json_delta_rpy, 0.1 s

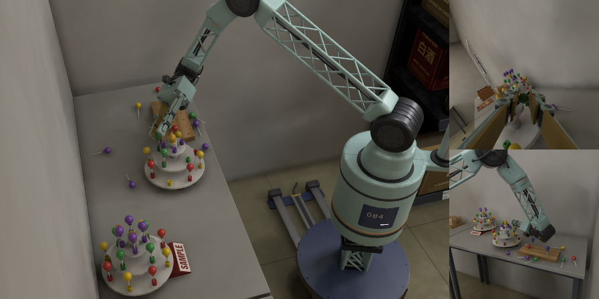R 25 -808 167, 98 -16 -9, -18 -80 -58, 26. Base. Camera 1372 -430 1397, -72 -7 -69, -11 99 0

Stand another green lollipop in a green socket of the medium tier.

{"arm": {"grip": 0.22}}
